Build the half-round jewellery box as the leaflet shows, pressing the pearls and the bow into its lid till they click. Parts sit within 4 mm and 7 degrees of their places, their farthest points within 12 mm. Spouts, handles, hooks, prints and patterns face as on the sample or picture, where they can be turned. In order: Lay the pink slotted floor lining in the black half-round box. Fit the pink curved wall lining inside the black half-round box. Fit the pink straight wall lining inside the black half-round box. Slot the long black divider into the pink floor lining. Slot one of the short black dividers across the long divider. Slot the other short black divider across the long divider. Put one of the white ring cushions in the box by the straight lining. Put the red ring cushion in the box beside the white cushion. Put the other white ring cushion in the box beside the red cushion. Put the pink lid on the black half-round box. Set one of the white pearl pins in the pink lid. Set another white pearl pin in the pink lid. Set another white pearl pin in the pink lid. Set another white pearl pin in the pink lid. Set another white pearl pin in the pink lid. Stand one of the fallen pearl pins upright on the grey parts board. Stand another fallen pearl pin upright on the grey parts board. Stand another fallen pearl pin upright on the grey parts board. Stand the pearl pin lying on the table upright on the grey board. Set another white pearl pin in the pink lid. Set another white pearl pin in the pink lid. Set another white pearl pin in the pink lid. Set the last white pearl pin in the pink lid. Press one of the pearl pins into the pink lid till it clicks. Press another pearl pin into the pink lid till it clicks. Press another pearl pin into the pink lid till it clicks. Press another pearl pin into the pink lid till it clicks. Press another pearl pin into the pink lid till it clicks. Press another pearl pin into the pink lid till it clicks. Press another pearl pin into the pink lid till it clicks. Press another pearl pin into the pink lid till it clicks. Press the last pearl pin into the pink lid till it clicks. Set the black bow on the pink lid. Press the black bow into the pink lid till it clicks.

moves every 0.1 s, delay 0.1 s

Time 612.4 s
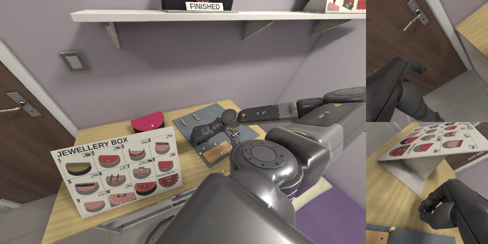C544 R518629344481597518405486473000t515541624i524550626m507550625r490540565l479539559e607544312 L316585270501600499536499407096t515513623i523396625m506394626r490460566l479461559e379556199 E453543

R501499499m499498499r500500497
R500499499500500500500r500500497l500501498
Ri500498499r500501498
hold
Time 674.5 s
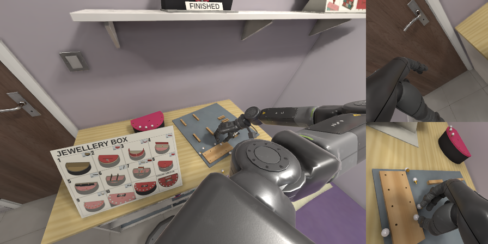C544 R558640359500600500402500521017t515531624i524563625m506563626r490540566l479539559e612545303 L316585270500600499536499407096t515513623i523396625m506394626r490460566l479461559e378556199 E453543

R500518500
R499510500
hold
hold
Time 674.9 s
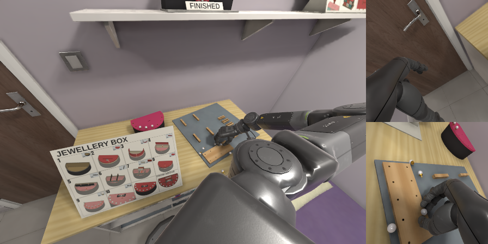C544 R559647358500600500402500522017t515531624i524563625m506563626r490540566l479539559e611549304 L316585270501600499535499407096t515513623i523396625m506394626r490460566l479461559e379556199 E453543

hold
hold
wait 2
R498499500
R497499501
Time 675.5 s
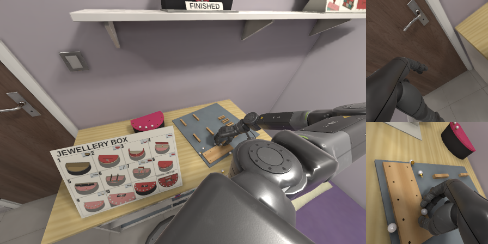C544 R559647358500600500402500522017t515531624i524563625m506563626r490540566l479539559e611549304 L316585270501600499535499407096t515513623i523396625m506394626r490460566l479461559e379556199 E453543

hold
R499499500
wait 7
R500499499t500504500i500496500m500495500
R501499499i500495500m500494500
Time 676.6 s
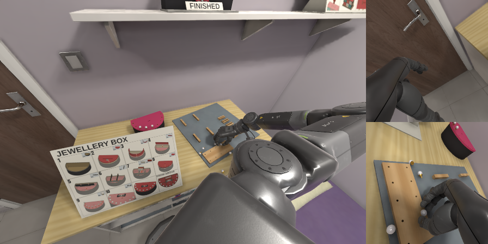C544 R559647358500600500402500522017t515531624i524563625m506563626r490540566l479539559e611549305 L316585270501600499535499407096t515513623i523396625m506394626r490460566l479461559e379556199 E453543

Rt500504500i500495500m500494500
Rt500504500i500495500m500494499
Rt500499500i500495500m500496499
Rt500501500i500498500m500498500
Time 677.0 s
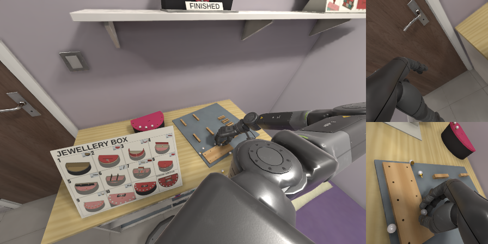C544 R559647358500600500402500522008t515534625i524558626m506557626r490540566l479539559e611549305 L316585270501600499535499407096t515513623i523396625m506394626r490460566l479461559e379556199 E453543

Rt501506498i499498499m500498499r500500499
Rt501509498m500498499r500500497l500500498
Ri499497499m500496498
Rr500500497l501500497
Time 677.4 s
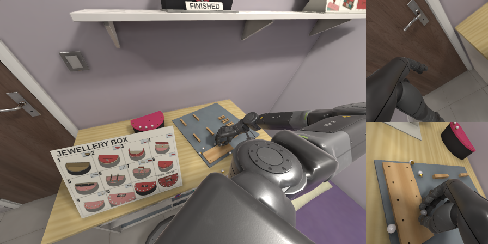C544 R559647358500600500402500522007t515535624i524556626m507556626r490540565l479539559e611549305 L316585270501600499535499407096t515513623i523396625m506394626r490460566l479461559e379556199 E453543

Rr500500497
Rl500500498
hold
Rr500501498l500501498
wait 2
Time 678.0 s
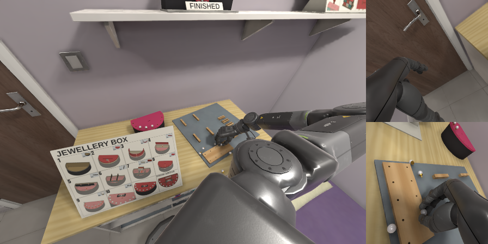C544 R559647358500600500402500522006t515535625i524556626m507556626r490541560l479540554e611549305 L316585270501600499535499407096t515513623i523396625m506394626r490460566l479461559e379556199 E453543

R499495500
R499491500
R495485500
R489480501500498500500e500492499
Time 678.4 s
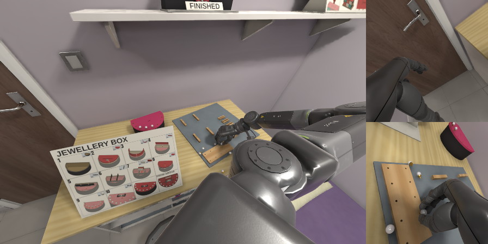C544 R559645358500600500402500522006t515535625i524556626m507556626r490541559l479540554e611548304 L316585270501600499535499407096t515513623i523396625m506394626r490460566l479461559e379556199 E453543

R476479503500497500500e496492508
R462481506500496500500e492493518
R450483508500495500500e488495526
R447482509500494500500e484498531
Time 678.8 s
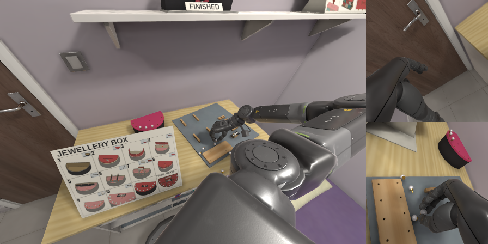C544 R547637360500600500402500517006t515535625i524556626m507556626r490541559l479540554e610545307 L316585270500600499536499407096t515513623i523396625m506394626r490460566l479461559e378556199 E453543

R446482509500494500500e482501532
R446481509500494500500e482505530
R446483508500494501500
R446483508500494501500
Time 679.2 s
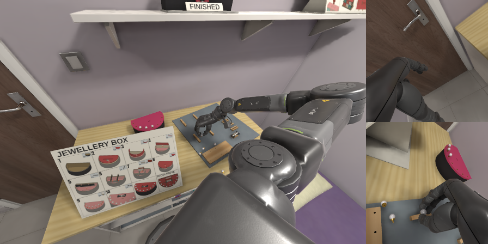C544 R526630364500600500400500509006t515535625i524557626m507555625r490541559l479540554e603545319 L316585270501600499535499407096t515513623i523396625m506394626r490460566l479461559e379556199 E453543

R447484509501494500500
R447486509501494500500
R446488508500494501500
R446490508500494501500
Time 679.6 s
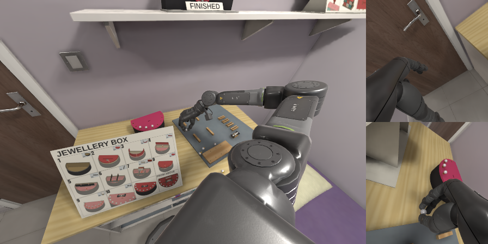C544 R504625367500600500400500500006t515535625i524557626m507555625r490541559l479540554e593550332 L316585270501600499536499407096t515513623i523396625m506394626r490460566l479461559e379556199 E453543

R445491509500494500500
R445493509501494500500
R445494508501494500500t499506498m499498499r499501499e454511526
R445496508501494501500
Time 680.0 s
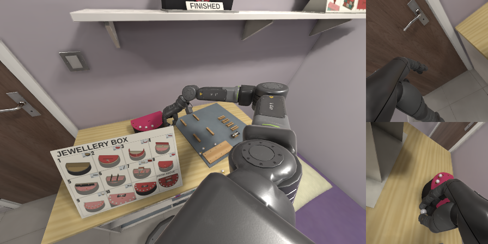C544 R479622371500600500400500490006t515535625i524557626m507555625r490541559l479540554e572559346 L316585270501600499536499407096t515513623i523396625m506394626r490460566l479461559e379556199 E453543

R445497509500494501500
R446500508500494500500
R445500508501494501500
R445501508501494501500
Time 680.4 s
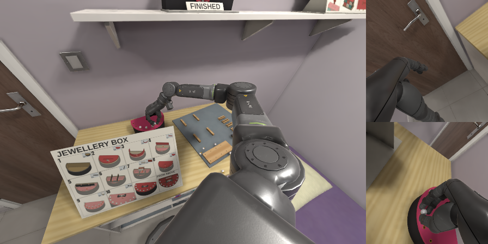C544 R459622375499600499402499483005t515535624i524557626m506555625r490542559l479540554e556562352 L316585270501600499536499407096t515513623i523396625m506394626r490460566l479461559e379556198 E453543

R446501508501494501500
R447500508501494500500
R456505507501495500500
R469512505500497500500
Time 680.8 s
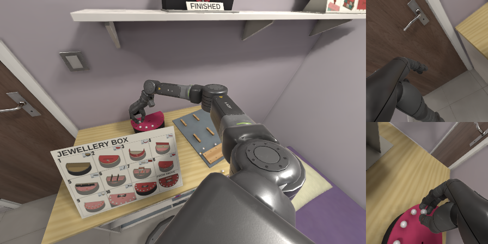C544 R436623378499600499403499474005t514536624i524557626m506555625r490542559l479540554e532566354 L317585270501600499536499407096t515513623i523396625m506394626r490460566l479461559e379556198 E453543

R485516502
R495513500501499501500
R501507500i499495498m500498500
R502503500
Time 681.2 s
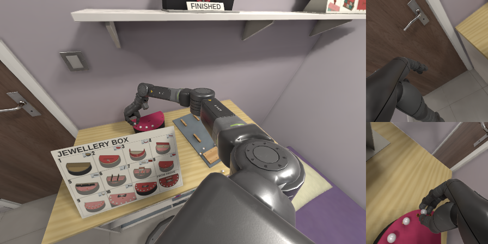C544 R430628379499600500404499472005t514536624i524557626m506555625r490542559l479540554e521569352 L317585270501600499535499407096t515513623i523396625m506394626r490460566l479461559e380556198 E453543

R501501500
hold
hold
Rt501505499i499497499
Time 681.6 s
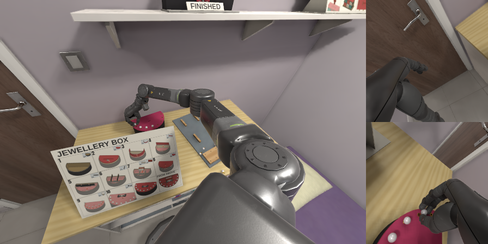C544 R430629379499600500404499472005t514535624i524556625m506556626r490542559l479540554e520570352 L317585270501600499536499407096t515513623i523396625m506394626r490460566l479461559e379556198 E453543

Rr500500501
Rl500500501
hold
Rr500500501
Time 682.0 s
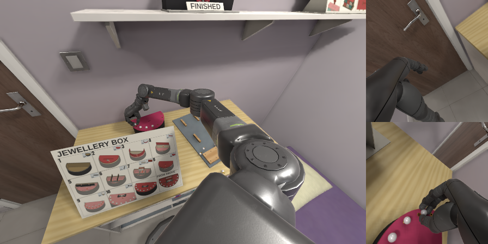C544 R430629379499600500404499472006t514535624i524556625m506556626r490541560l478540554e520570352 L317585270501600499535499407096t515513623i523396625m506394626r490460566l479461559e379556198 E453543

hold
R502499499
R503499499
hold
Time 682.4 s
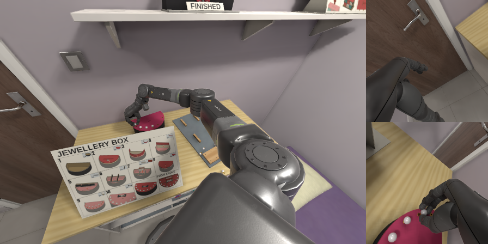C544 R431629379499600500404499472006t514535624i524556625m506555626r490541560l478540555e521570352 L317585270501600499535499407096t515513623i523396625m506394626r490460566l479461559e380556198 E453543

hold
hold
hold
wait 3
Rt502506499
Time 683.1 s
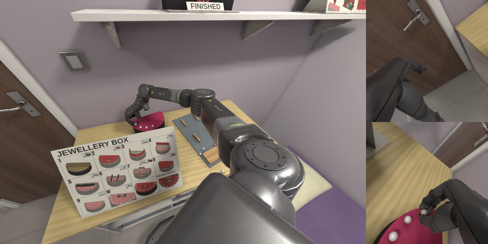C544 R431629379499600500404499472006t514535624i524556625m506555626r490541560l478540555e521570352 L317585270501600499536499407096t515513623i523396625m506394626r490460566l479461559e379556198 E453543

hold
hold
Rt501506498r500500499
hold
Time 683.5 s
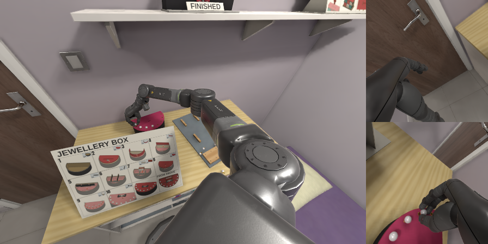C544 R431629379499600500404499472006t515535625i524556626m506555626r490541560l478540555e521570352 L317585270501600499535499407096t515513623i523396625m506394626r490460566l479461559e379556198 E453543

hold
Rm500498498l501500499
hold
hold
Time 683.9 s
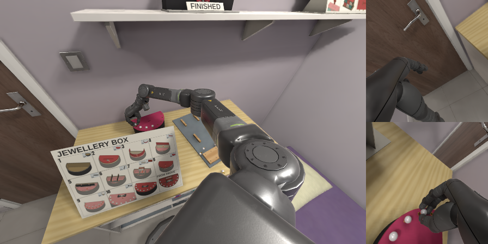C544 R431629379499600500404499472005t515535624i524557626m506555626r490541560l478540554e521570352 L317585270501600499535499407096t515513623i523396625m506394626r490460566l479461559e379556198 E453543

Ri499495498
hold
hold
hold
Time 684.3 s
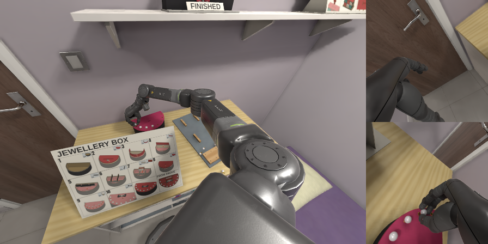C544 R431629379499600500404499472005t515535624i524556625m506555625r490541559l479540554e521570352 L317585270501600499535499407096t515513623i523396625m506394626r490460566l479461559e379556198 E453543

hold
hold
hold
hold
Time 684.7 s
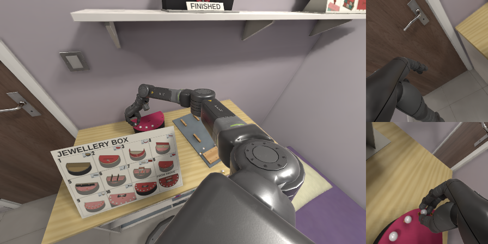C544 R431629379499600500404499472005t515535624i524556625m506555625r490541559l479540554e521570352 L317585270501600499535499407096t515513623i523396625m506394626r490460566l479461559e379556198 E453543

R501501500500500502500t500508498
R501504500500500503500t501513496i498493498m500495499r500501499
R502506499500500503500t501516494i498491497m500494498r500501498l500501498
R502506499m500493497
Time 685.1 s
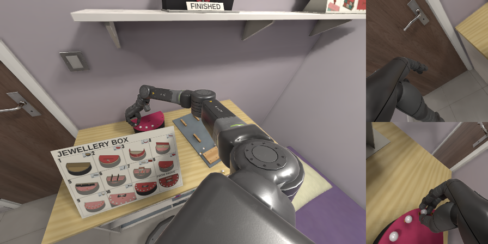C544 R431630379496600500404496472004t515536624i524556626m506555626r490542559l479540554e522571352 L317585270501600499535499407096t515513623i523396625m506394626r490460566l479461559e379556198 E453543

R503507499r500501498
R504508499r500501498l500501499
R504508499
R503507499
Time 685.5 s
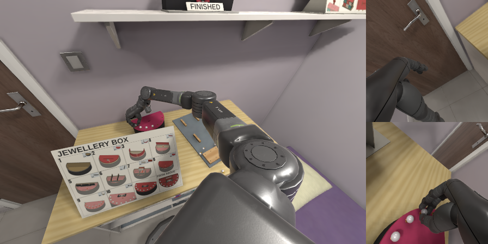C544 R431632379494600500404494472003t515537624i524556625m506554625r490543556l478542551e522572352 L316585270501600499535499407096t515513623i523396625m506394626r490460566l479461559e379556199 E453543

R502505500
R502502500
R501501500
R501499500
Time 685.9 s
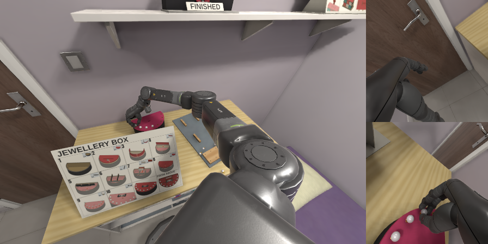C544 R431632379495600500404495472003t515537624i524556625m506554625r490543556l478542551e522572352 L316585270501600499535499407096t515513623i523396625m506394626r490460566l479461559e379556199 E453543

hold
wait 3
Ri497490496m500494498
hold
hold
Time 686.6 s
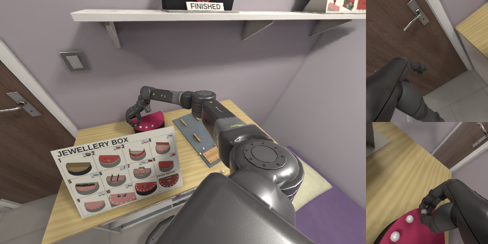C544 R431631379495600500404495472004t515537624i524556626m506555625r490543556l478542551e522572352 L317585270501600499535499407096t515513623i523396625m506394626r490460566l479461559e379556198 E453543

hold
hold
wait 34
Rt501511497i498492497m500496498
Rt500504499i499497499m500498499
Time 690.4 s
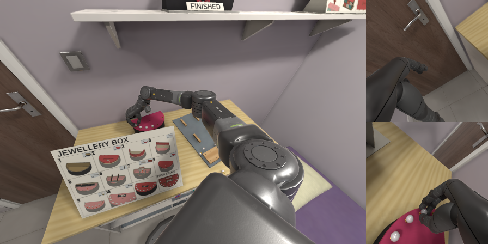C544 R431631379495600500404495472004t515537624i524556626m506555626r490543556l478542551e522572352 L317585270501600499535499407096t515513623i523396625m506394626r490460566l479461559e379556198 E453543

Rt500499500i500501500m500501500
Rt500499500i500502500
Rt500499500i500502500m500502500
Rt500498500i500502500m500503500
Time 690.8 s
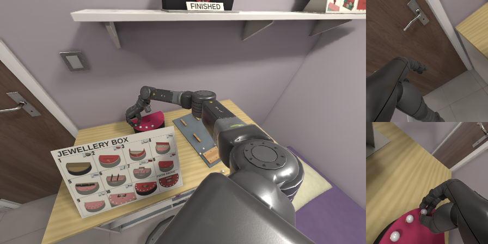C544 R431631379495600500404495472007t515535624i524558626m506555626r490543556l478542551e522572352 L317585270501600499535499407096t515513623i523396625m506394626r490460566l479461559e379556198 E453543

Rt500495500i500505500m500507500r500499501l500499501
Rm500508500r500500503l500500503
Rt500498500m500505500r500499504l500499504
Ri500501500m500501500r500498507l501498506
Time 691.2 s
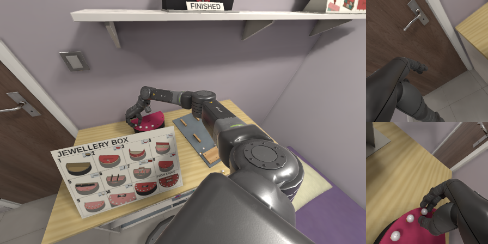C544 R431632379495600500404495472016t514531624i524562626m506562625r490542557l478541552e522572352 L317585270501600499535499407096t515513623i523396625m506394626r490460566l479461559e379556198 E453543

hold
Rr500499504l500500502
Rr500500502l500500502
Rr500500502
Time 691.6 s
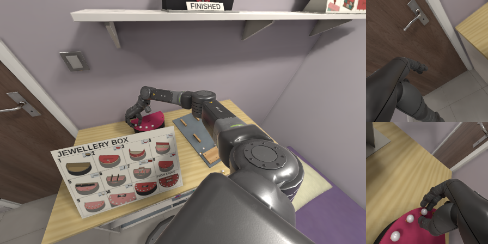C544 R431632379495600500404495472018t514530624i524563626m506563625r490540565l478540558e522572352 L317585270501600499535499407096t515513623i523396625m506394626r490460566l479461559e379556198 E453543

R501497499
R501492499
R503486499
R511481497500499500500
R523479494501498500500
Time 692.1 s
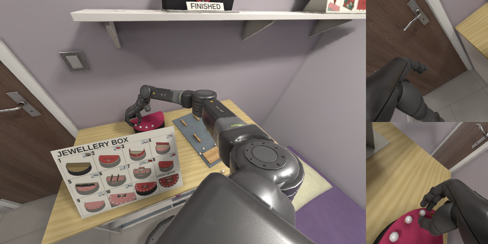C544 R431628379495600500404495472018t514530624i524563626m506563625r490540566l478540559e525570353 L317585270501600499535499407096t515513623i523396625m506394626r490460566l479461559e380556198 E453543

R538484490502496500500
R551492486502495500500
R556497485502494500500
R557497485502493500500
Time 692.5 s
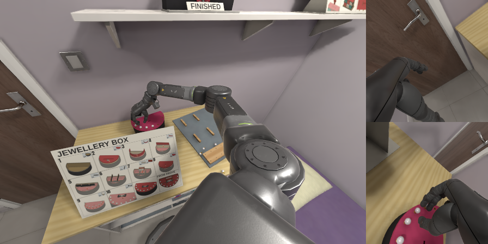C544 R447623375495600503406496466018t514530624i524563626m506563625r490540566l478540559e545566354 L317585270501600499535499407096t515513623i523396625m506394626r490460566l479461559e379556198 E453543

R557498484502493500500
R556498484502494500500
R556498485503494500500
R556499485503494500500
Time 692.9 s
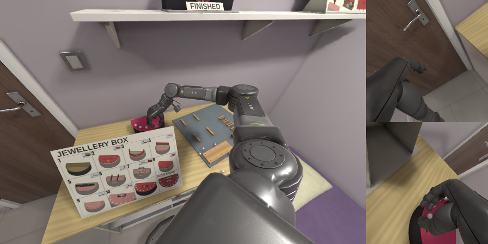C544 R467623370494600506409497459018t514530624i524563626m506563625r490540566l478540559e561564351 L316585270501600499535499407096t515513623i523396625m506394626r490460566l479461559e379556198 E453543

R557501484502493500500
R556502484502493500500
R556503485502494500500
R556504485502494500500
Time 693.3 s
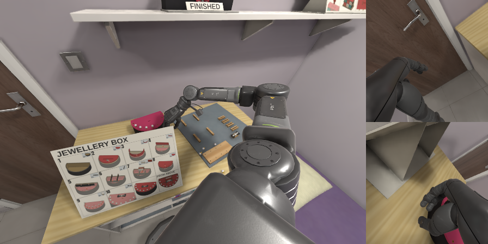C544 R490623364493599509413499450018t514530624i524563626m506563625r490540566l478540559e580557342 L316585270501600499535499407096t515513623i523396625m506394626r490460566l479461559e379556199 E453543

R556506485503494500500
R556507484503494500500
R555509484503494500500e528481469
R555510485502494500500
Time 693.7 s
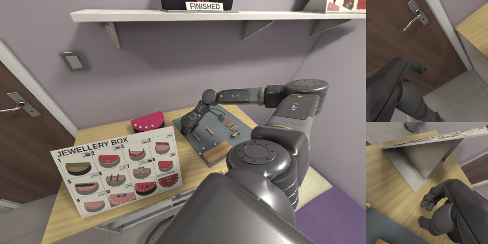C544 R513626359492599513417501443018t514531624i524563626m506563625r490540566l478540559e594548330 L316585270501600499535499407096t515513623i523396625m506394626r490460566l479461559e379556199 E453543

R554511485502493500500
R556512485502493499500
R555512485503494499500
R555513485503494500500e514491473
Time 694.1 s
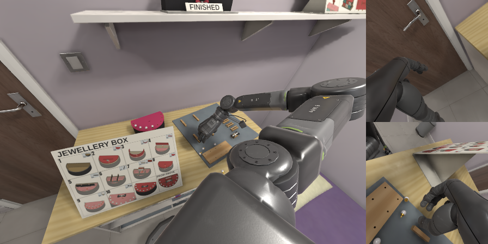C544 R535631353490598516423502436018t514531624i524563626m506563625r490540566l478540559e603542319 L316586270501600499535499407096t515513623i523396625m506394626r490460566l479461559e379556199 E453543

R554513485503494500500e512495475
R552513486503494500500e511497476
R548512487502494500500
R541511489502495500500
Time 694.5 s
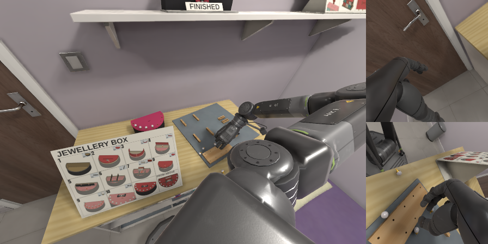C544 R557636348488597519428505430018t514530624i524563626m506563625r490540566l478540559e608538308 L316585270501600499535499407096t515513623i523396625m506394626r490460566l479461559e379556199 E453543

R526511493
R514511496501498500500
R504507499
R500502500
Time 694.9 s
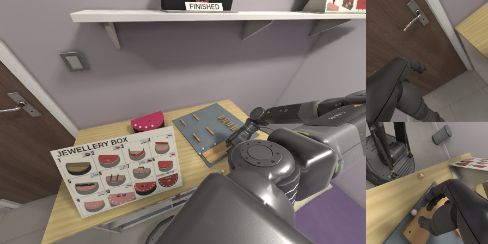C544 R569641345487597521432506427018t514530624i524563626m506563625r490540566l478540559e610539304 L316585270501600499535499407096t515513623i523396625m506394626r490460566l479461559e378556199 E453543

R499499500500500499500
hold
hold
hold
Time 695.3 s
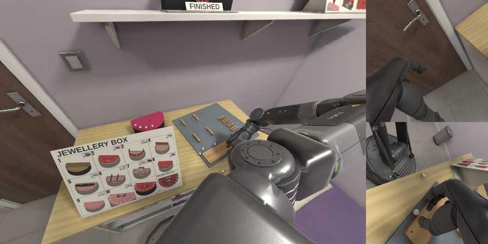C544 R570641345487597521432507427018t514531624i524563626m506563625r490540566l478540559e610539305 L316585270501600499536499407096t515513623i523396625m506394626r490460566l479461559e379556199 E453543

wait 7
R500503499
R500507499
R500511499
R500512500
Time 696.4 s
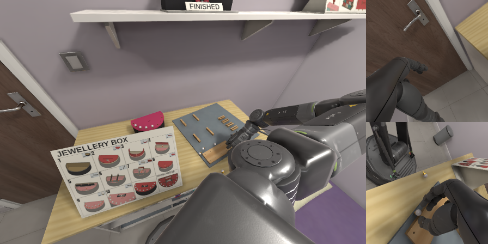C544 R570644344487597521432507427018t514531624i524563626m506563625r490540566l478540559e610539306 L316585270501600499535499407096t515513623i523396625m506394626r490460566l479461559e379556199 E453543

R499511499
R499508500
hold
hold
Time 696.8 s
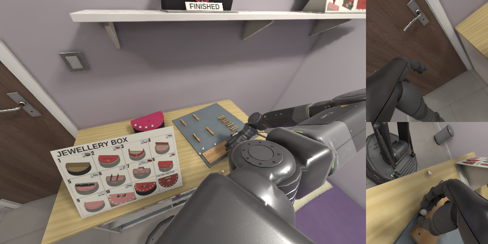C544 R570648344487597521432507427018t514530624i524563626m506563625r490540566l478540559e609541308 L316585270501600499535499407096t515513623i523396625m506394626r490460566l479461559e379556199 E453543

hold
hold
hold
R498499499
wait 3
